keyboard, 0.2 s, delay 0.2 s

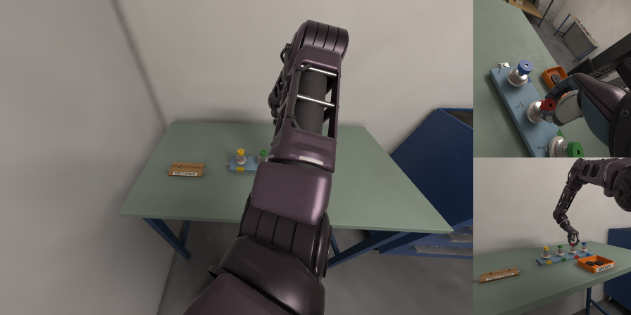R 196 436 443, 0 100 0, 37 0 -93, 19, tips 14 22 104, 21 53 106, 6 55 105, -9 36 47, -18 35 43. Base. Head -61 46. Camera 1370, 0 72 69, 100 0 0

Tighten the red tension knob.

> q15 z9 thumb 0 -4 0 index 0 6 0 middle 0 5 0
